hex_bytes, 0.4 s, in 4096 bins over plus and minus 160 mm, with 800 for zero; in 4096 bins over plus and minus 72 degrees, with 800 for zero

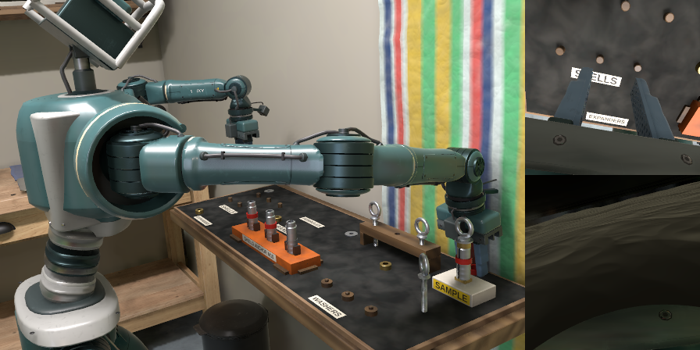R 367 458 937, 15 99 8, 47 0 -88, 31. L -75 340 1453, 1 100 0, 47 0 -88, 40. Base. Camera 484, -2 25 97, 100 8 0

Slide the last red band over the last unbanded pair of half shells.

80F8027AB800800800C8F800800800800800800A37800800800
